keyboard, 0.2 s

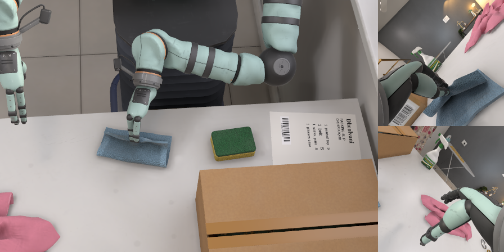R -274 1052 647, 0 100 0, 10 0 -100, 81, tips 13 -10 103, 18 89 104, 3 90 105. L -63 1248 672, -7 88 -47, 13 47 87, 0, tips 11 -31 105, 16 -42 105, 4 -43 105. Camera 1305, 4 87 49, 100 -5 0

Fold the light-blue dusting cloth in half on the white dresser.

L> d2 f11 w16 k7 j1
